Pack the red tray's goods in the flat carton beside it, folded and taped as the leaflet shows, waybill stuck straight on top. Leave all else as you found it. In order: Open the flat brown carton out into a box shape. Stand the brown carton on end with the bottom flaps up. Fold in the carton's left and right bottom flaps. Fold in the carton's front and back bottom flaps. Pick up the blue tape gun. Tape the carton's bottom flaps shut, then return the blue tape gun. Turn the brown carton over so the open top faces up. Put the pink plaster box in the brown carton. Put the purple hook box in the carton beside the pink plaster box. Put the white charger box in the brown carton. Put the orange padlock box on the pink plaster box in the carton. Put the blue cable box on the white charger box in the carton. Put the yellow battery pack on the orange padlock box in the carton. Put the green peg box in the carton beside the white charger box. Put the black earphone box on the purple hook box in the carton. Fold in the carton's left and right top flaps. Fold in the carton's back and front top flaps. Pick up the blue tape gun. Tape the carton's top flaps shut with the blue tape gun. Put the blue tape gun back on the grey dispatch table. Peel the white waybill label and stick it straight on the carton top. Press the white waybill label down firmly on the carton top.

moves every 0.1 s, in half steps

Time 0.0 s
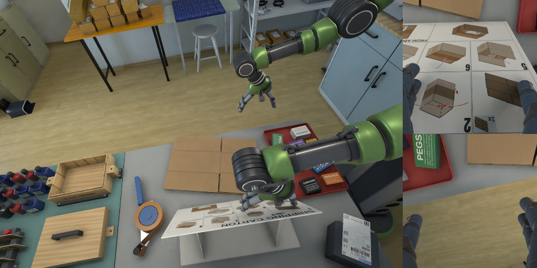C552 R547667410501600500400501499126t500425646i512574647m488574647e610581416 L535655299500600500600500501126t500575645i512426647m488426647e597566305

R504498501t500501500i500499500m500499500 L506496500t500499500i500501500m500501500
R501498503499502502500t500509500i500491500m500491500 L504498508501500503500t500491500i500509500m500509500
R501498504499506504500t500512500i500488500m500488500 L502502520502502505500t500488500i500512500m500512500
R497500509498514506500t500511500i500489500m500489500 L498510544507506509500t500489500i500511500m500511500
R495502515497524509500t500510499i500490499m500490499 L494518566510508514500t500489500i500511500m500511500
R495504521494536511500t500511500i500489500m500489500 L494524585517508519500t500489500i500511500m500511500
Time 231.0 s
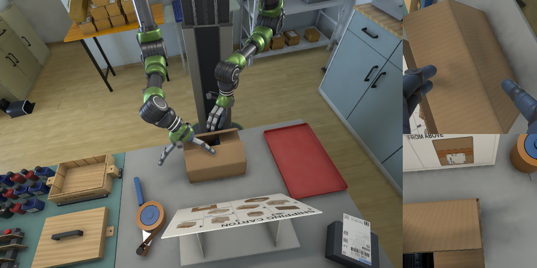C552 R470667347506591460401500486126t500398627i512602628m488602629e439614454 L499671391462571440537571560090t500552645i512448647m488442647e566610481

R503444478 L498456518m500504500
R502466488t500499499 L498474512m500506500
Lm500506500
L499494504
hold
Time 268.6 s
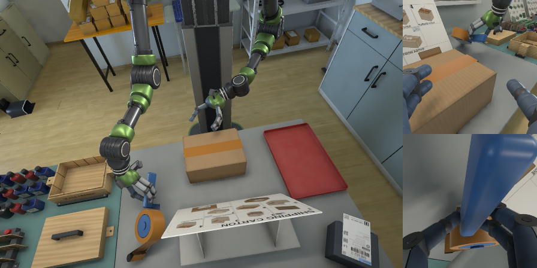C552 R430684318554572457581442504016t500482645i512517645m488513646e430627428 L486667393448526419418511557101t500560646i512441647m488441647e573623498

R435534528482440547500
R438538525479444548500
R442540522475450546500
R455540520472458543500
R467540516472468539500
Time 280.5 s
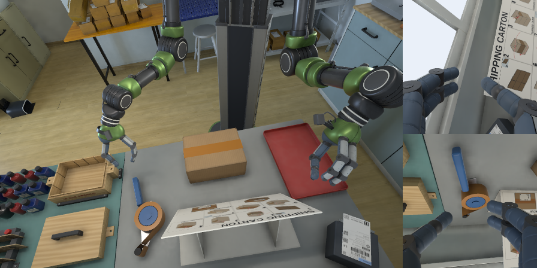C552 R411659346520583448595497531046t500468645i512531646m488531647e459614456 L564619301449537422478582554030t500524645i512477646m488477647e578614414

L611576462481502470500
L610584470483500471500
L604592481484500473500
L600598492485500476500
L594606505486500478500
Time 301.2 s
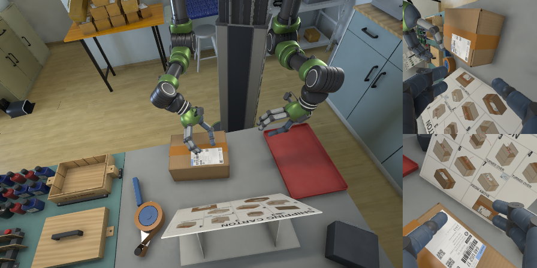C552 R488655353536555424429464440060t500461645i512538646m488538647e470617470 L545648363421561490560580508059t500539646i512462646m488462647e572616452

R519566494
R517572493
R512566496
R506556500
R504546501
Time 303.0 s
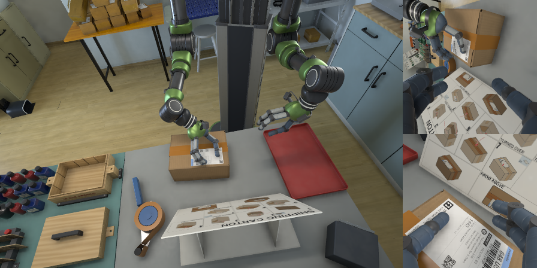C552 R492672352537554424428465440058t500463645i512538646m488538647e469616467 L545648363421561489560580508059t500539646i512462646m488462647e572616452

R497498501
R487488502
R472480503t500493501
R454480503
R442490503t500501500
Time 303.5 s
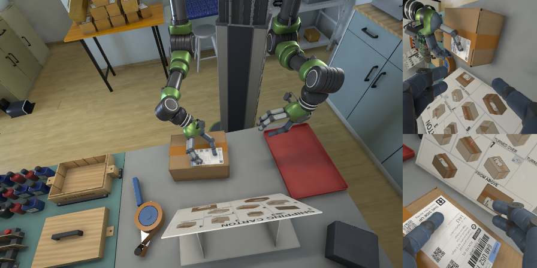C552 R487670352536555424429464440066t500455646i512538646m488538647e469617467 L545648363421561490560580508059t500539646i512462646m488462647e572616452

R447506501t500505499
R462522500
R479524499
R493520502
R497514503
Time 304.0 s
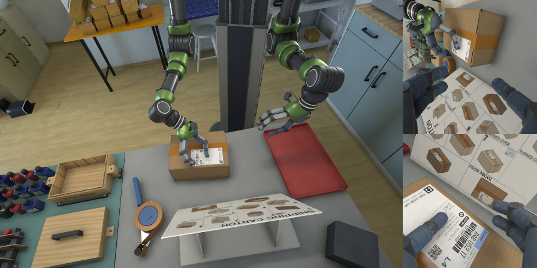C552 R481672352537554424429464440059t500462645i512538646m488538647e468616465 L545648363421561489560580508059t500539646i512462646m488462647e572616452

R497510503
R493500502t500499501
R487486502
R470480502
R449478501 L499498502
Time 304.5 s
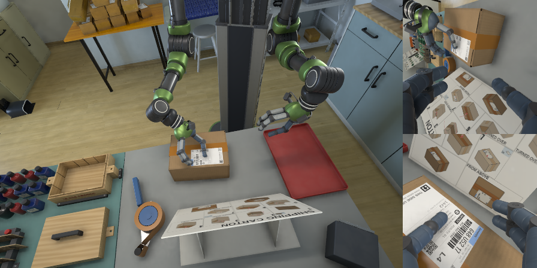C552 R478670352536555424429464440060t500461646i512538646m488538647e468616465 L545648363421561490560580508059t500539646i512462646m488462647e572616452

R442492501
R451508502
R466522501
R483526500
R491520501
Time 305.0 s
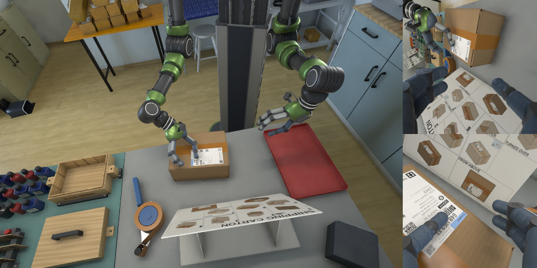C552 R470672351537554424429464440059t500461646i512538646m488538647e465616462 L545648363421561489560580508059t500539646i512462646m488462647e572616452

R497516503
Rt500499500
hold
hold
Rt500497500
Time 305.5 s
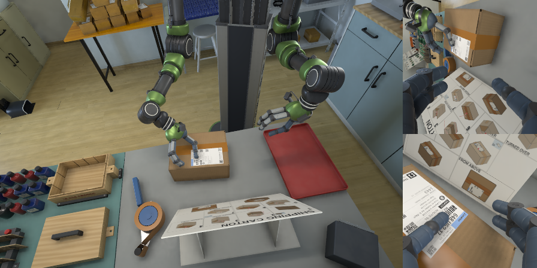C552 R470672351537554424428465440058t500462645i512538646m488538647e465616462 L546648363421560489560580508059t500539646i512462646m488462647e572616452

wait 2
R497506503t500497501
R497498503
R495480502t500496501
R494460504
R492436506t500498500
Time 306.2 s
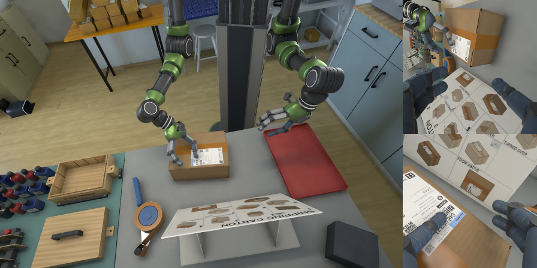C552 R469670351536554424428464440062t500459646i512538646m488538647e465616463 L545648363421561490560580508059t500539646i512462646m488462647e572616452

R491422514t500501500
R492414529t500502500
R494412547
R498416561
R500424568
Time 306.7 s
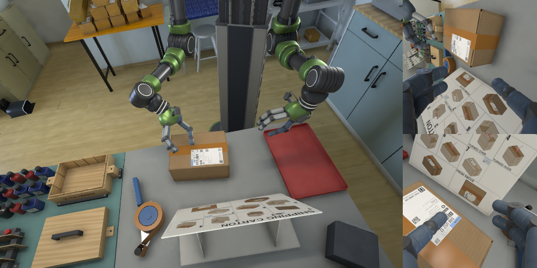C552 R467653358536555424429464440061t500460646i512538646m488538647e468617469 L545648363421561490560580508059t500539646i512462646m488462647e572616452

R502440560
R503456547
R503474528
hold
hold
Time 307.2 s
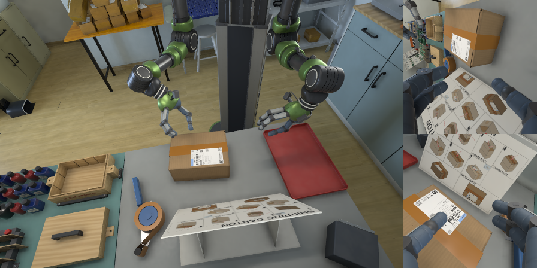C552 R468644366536555424429464440061t500460646i512538646m488538647e470617476 L545648363421561490560580508059t500539646i512462646m488462647e572616452

hold
hold
hold
hold
hold
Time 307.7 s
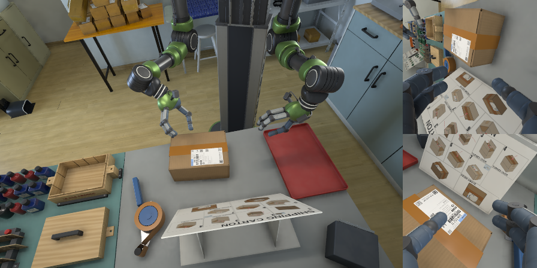C552 R468644366536555424429464440061t500460646i512538646m488538647e471617476 L545648363421561490560580508059t500539646i512462646m488462647e572616452

hold
hold
hold
hold
hold
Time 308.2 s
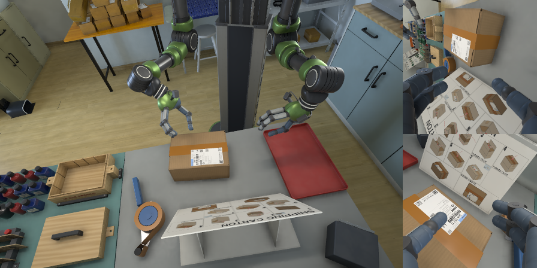C552 R468644366536555424429464440061t500460646i512538646m488538647e471617476 L545648363421561490560580508059t500539646i512462646m488462647e572616452

done
